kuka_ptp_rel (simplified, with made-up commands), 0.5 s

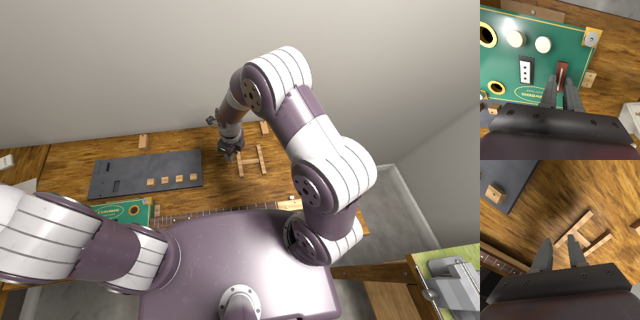R joints -25 23 34 96 0 28 152, 396 -30 108, 0 0 -100, 80 -60 0, 31. L joints 65 18 41 104 -1 18 -64, 196 475 85, -1 -1 -100, -1 100 -1, 17. Torso joints 798. Base. Camera 6 -6 786, 47 -7 -88, -14 -99 0

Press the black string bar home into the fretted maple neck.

R: PTP_REL {A1 -0.03, A2 0.05, A3 -0.02, A4 -0.05, A5 -0.02, A6 0.04, A7 0.05}
L: PTP_REL {A1 -10.70, A2 4.74, A3 -3.83, A4 -7.07, A5 0.34, A6 6.20, A7 10.37}
